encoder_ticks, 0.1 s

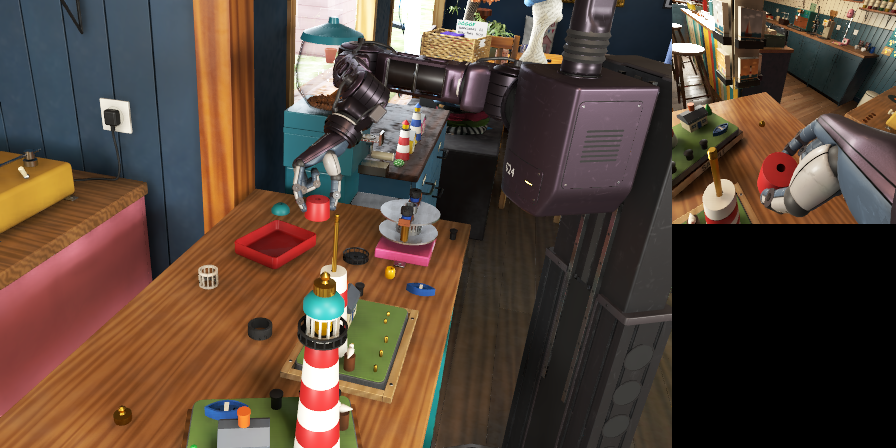R joints 93 43 -90 126 55 -64 101, 472 -2 256, 0 47 -88, 100 1 1, 21, tips 12 16 104, 13 61 105, 5 38 53, -8 36 47, -18 35 43. Torso joints 741. Base. Camera 668 855 652, -23 -87 -44, -97 23 5
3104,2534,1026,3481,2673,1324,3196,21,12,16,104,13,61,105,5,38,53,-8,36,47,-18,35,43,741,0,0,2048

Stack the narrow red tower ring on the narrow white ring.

3174,2458,1046,3465,2736,1272,3240,6,14,31,101,14,46,102,5,38,52,-8,35,48,-18,35,43,741,0,0,2048
